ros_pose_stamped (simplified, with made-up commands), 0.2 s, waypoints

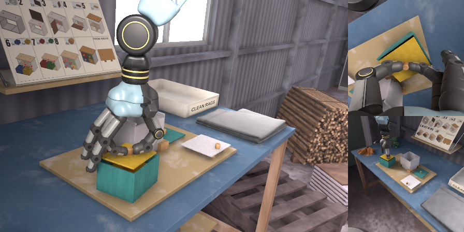R 673 337 901, 0 2 -100, 31 95 2, 9, tips 0 -18 157, 30 96 176, 0 14 159, -30 94 176. Camera 131 775 1246, 65 -69 -33, -70 -70 10
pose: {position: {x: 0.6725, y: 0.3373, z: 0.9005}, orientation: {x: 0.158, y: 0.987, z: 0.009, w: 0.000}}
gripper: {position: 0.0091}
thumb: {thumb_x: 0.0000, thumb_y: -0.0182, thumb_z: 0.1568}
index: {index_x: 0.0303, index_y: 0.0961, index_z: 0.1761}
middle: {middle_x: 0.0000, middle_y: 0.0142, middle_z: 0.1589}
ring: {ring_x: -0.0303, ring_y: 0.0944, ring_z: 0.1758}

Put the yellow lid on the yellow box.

pose: {position: {x: 0.6726, y: 0.3374, z: 0.8913}, orientation: {x: 0.158, y: 0.988, z: 0.005, w: -0.001}}
gripper: {position: 0.0000}
thumb: {thumb_x: 0.0000, thumb_y: -0.0073, thumb_z: 0.1508}
index: {index_x: 0.0303, index_y: 0.0958, index_z: 0.1762}
middle: {middle_x: 0.0000, middle_y: -0.0047, middle_z: 0.1479}
ring: {ring_x: -0.0303, ring_y: 0.0945, ring_z: 0.1757}
